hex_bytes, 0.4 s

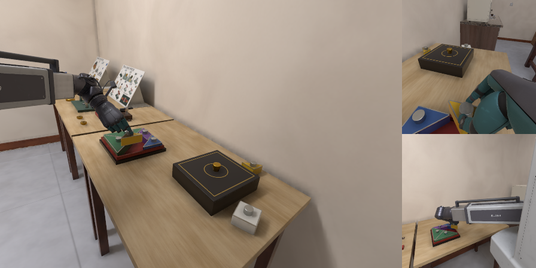R -258 324 713, 44 83 34, 59 1 -80, 3, tips 15 33 122, 15 69 123, 7 32 70, -8 28 65, -17 31 57. Base. Camera 448, 4 40 92, 99 -11 0

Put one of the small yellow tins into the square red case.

7AF7DB8097E0818828FFF800800800800800800800800800800800800800800800800800800
